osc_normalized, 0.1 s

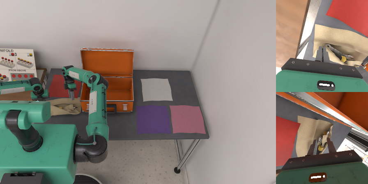R 622 13 91, -47 -3 -88, -73 -55 41, 34. L 581 209 68, -1 0 -100, 25 -97 0, 2. Base. Camera -331 -364 1329, 64 -8 -77, -3 -100 8

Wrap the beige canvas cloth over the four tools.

[-0.008, 0.003, -0.032, -0.057, 0.025, -0.093, 0.38, 0.000, 0.000, 0.000, 0.000, 0.000, 0.000, 0.90, 0.000, 0.000, 0.000]
